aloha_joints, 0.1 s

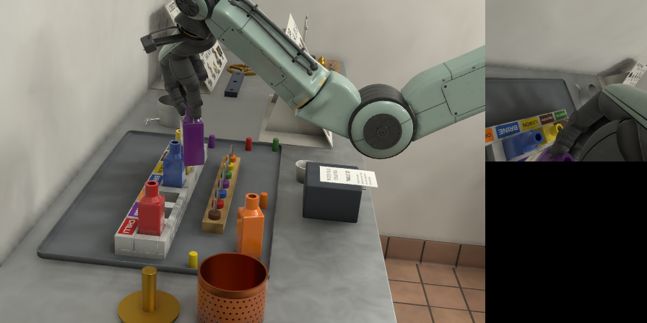R joints 0 52 76 -41 -111 30, 750 -124 228, -22 -14 -96, 55 -84 0, 13, tips 19 37 149, 31 68 150, 8 70 149, -13 52 68. Torso joints 679. Base. Camera 567 944 594, 7 -91 -40, -99 -10 6
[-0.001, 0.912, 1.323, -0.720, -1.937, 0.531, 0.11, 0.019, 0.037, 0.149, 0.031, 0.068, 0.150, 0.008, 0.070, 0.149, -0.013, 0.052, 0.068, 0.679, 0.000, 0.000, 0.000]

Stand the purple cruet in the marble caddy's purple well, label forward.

[-0.056, 0.993, 1.127, -0.749, -1.949, 0.729, 0.00, 0.021, 0.054, 0.144, 0.029, 0.059, 0.147, 0.008, 0.062, 0.146, -0.013, 0.052, 0.068, 0.679, 0.000, 0.000, 0.000]
